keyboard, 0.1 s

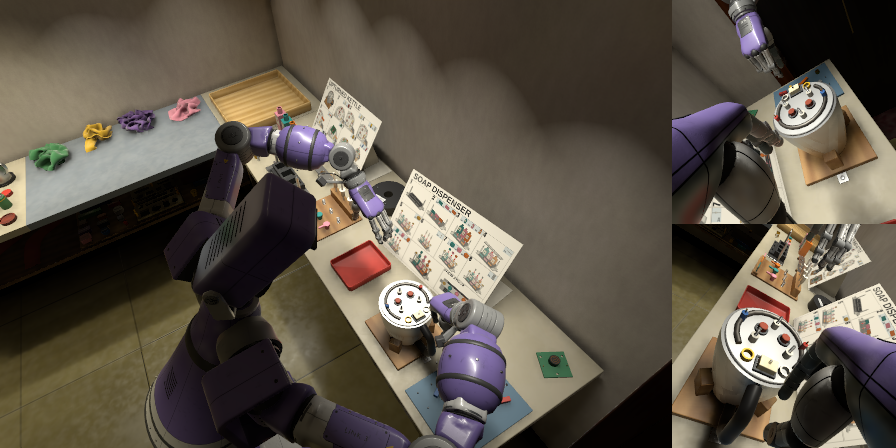R 157 947 495, 0 100 -1, -30 0 95, 15, tips 15 26 125, 16 68 126, 6 44 74, -10 40 66. L -3 887 782, 0 100 0, -63 0 78, 96, tips 15 12 123, 21 -106 124, 4 -106 125, -13 -107 122. Base. Camera 1151, -8 74 67, 99 11 0

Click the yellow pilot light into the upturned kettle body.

R> d12 f14 s15 e3 x1
